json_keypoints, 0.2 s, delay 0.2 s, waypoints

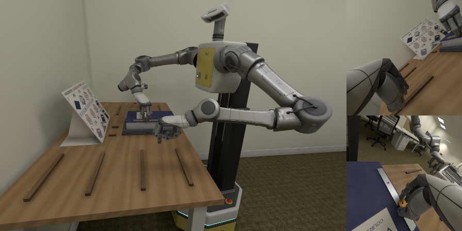R 479 21 846, -1 0 -100, -40 92 0, 19, tips 15 31 134, 26 67 135, 6 66 135, -11 46 60. L 469 366 862, 35 -13 -93, -87 32 -38, 0, tips 22 -47 87, 19 -52 134, 6 -47 80, -11 -43 72. Base. Camera 619 976 1180, -29 -90 -31, -95 29 6
{"right": {"points": [480.0, 21.5, 966.3, 487.0, 2.9, 846.4, 471.3, 39.0, 846.3], "thumb": [15.3, 30.8, 134.5], "index": [25.6, 66.7, 135.3], "middle": [6.4, 66.0, 134.6], "ring": [-11.0, 46.4, 60.1]}, "left": {"points": [426.6, 381.4, 973.6, 460.3, 368.9, 858.7, 477.6, 362.5, 866.2], "thumb": [22.5, -47.4, 86.7], "index": [18.7, -52.0, 134.3], "middle": [6.5, -47.0, 80.2], "ring": [-10.5, -43.1, 71.5]}, "base": [0.0, 0.0, 0.000]}

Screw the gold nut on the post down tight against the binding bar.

{"right": {"points": [479.5, 21.3, 966.3, 489.9, -3.8, 846.3, 467.9, 46.1, 846.3], "thumb": [14.3, 24.7, 134.3], "index": [25.8, 75.0, 135.4], "middle": [6.4, 76.4, 134.6], "ring": [-11.0, 45.4, 66.2]}, "left": {"points": [426.8, 381.3, 974.2, 460.0, 368.5, 859.1, 477.3, 361.9, 866.6], "thumb": [22.1, -47.5, 86.2], "index": [18.6, -51.6, 134.5], "middle": [6.5, -46.4, 80.8]}, "base": [0.0, 0.1, 0.001]}
